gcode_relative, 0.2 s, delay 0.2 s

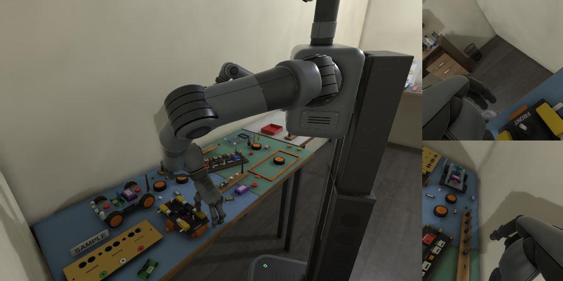R 490 -325 269, 0 0 -100, 85 53 0, 66, tips 17 -11 122, 28 100 125, 6 44 75, -13 40 67. L 358 217 58, 7 -3 -100, 87 -49 8, 72, tips 16 -1 123, 28 -90 125, 6 -90 124, -13 -41 66. Base. Camera 156 798 632, 27 -87 -42, -96 -28 -4

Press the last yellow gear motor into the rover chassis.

T1 G91 G1 X-15.7 Y-32.6 Z-26.1 A0.0 B0.0 C2.1 S36.8
T1 M100 (thumb) 0.1 7.7 -9.1
T1 M100 (index) -0.7 -5.9 -5.7
T2 G91 G1 X1.0 Y-0.4 Z10.5 A0.0 B0.0 C0.0 S44.8
T2 M100 (thumb) 0.9 2.0 0.6
M100 (base) -0.1 0.0 0.1
